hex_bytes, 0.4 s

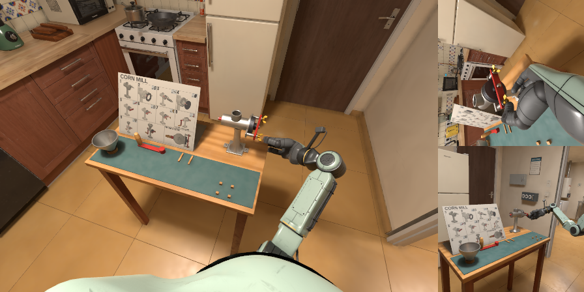R 175 575 543, -92 3 38, 30 68 67, 14, tips 22 33 129, 23 80 130, 8 52 89, -13 48 79. Base. Head 31 49. Camera 739, 0 75 66, 100 0 0

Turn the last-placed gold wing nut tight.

8247DC78A76B8F1484E0C800800800800800800800800800800800800800800800800800
